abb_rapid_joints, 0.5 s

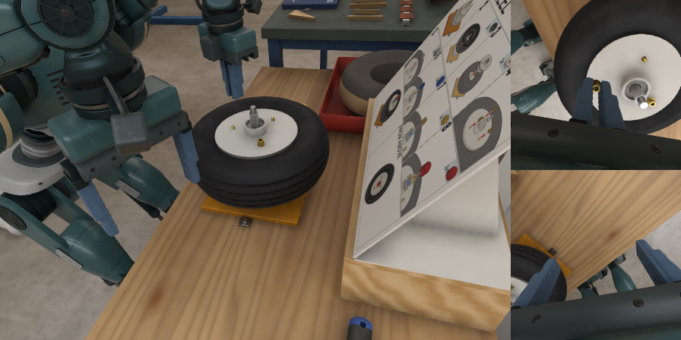R joints 131 53 -114 91 -66 100 -115, 460 -311 255, 1 0 -100, -50 -87 0, 97. L joints 118 19 -101 93 -63 87 129, 427 31 199, -1 0 -100, 85 -53 -1, 9. Torso joints 260. Base. Camera 685 -541 529, -29 70 -65, 95 30 -10
T_ROB_R: MoveAbsJ [131.5,52.6,-113.9,90.6,-66.0,99.6,-115.2], vmax, fine, tool0;
T_ROB_R: g_MoveTo 97.0;
T_ROB_L: MoveAbsJ [118.3,18.6,-101.3,93.5,-63.1,87.3,129.4], vmax, fine, tool0;
T_ROB_L: g_MoveTo 9.0;
Set_torso [259.8];
Set_base [0.0,0.0,0.0];

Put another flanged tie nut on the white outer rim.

T_ROB_L: MoveAbsJ [117.2,10.9,-104.4,88.7,-62.7,82.7,149.2], vmax, fine, tool0;
T_ROB_L: g_MoveTo 0.0;
Set_base [0.1,0.0,0.0];
